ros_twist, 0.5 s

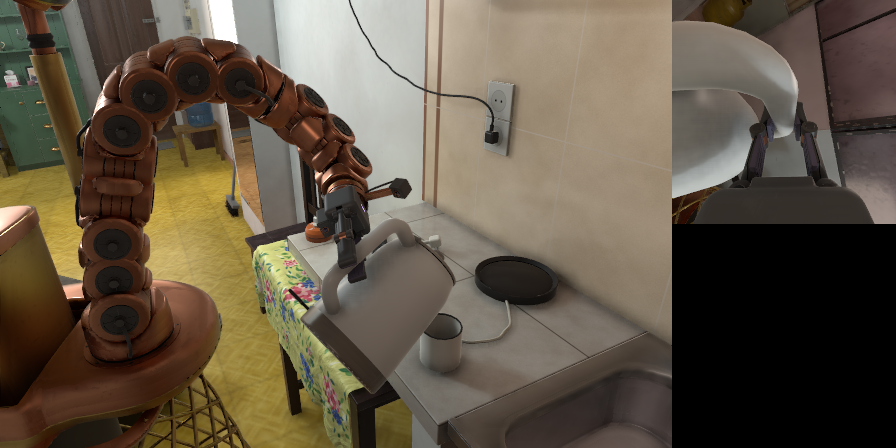R 484 -193 1162, -1 -96 -27, -36 -25 90, 22. Camera 462 -745 1489, 1 90 -43, 100 -4 -6

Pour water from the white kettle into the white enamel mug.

twist: {linear: {x: 0.019, y: 0.011, z: -0.015}, angular: {x: -0.14, y: 0.16, z: -0.01}}
gripper: {position: 0.000}
